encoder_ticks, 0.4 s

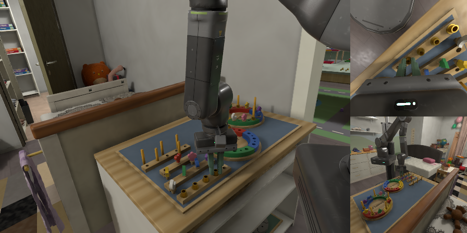R joints -69 62 110 1 8 47, 245 310 39, 0 0 -100, -37 93 0, 13. Torso joints 421. Base. Camera -276 232 439, 87 32 -39, 31 -95 -9
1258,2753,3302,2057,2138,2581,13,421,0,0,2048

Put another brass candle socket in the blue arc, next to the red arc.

1259,2721,3312,2056,2161,2581,0,421,0,0,2048
